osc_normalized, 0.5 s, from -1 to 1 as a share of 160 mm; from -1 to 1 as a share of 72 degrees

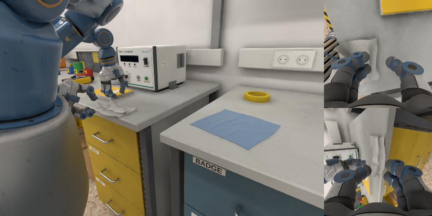R 399 -107 946, 60 -60 -53, -37 38 -85, 25, tips 0 -24 116, 15 23 118, -15 23 118. L 554 -177 945, 11 -11 -99, 70 -70 15, 30, tips 0 27 116, 15 -25 117, -15 -26 117. Camera -198 -318 1135, 93 -7 -35, -9 -100 -4

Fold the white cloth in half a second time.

[0.000, 0.000, 0.000, 0.000, 0.000, 0.000, 0.56, 0.000, 0.000, 0.000, 0.000, 0.000, 0.000, 0.000, 0.000, 0.000, -0.135, -0.181, -0.111, -0.067, -0.068, 0.001, 0.48, 0.000, 0.000, 0.000, 0.000, 0.000, 0.000, 0.000, 0.000, 0.000]
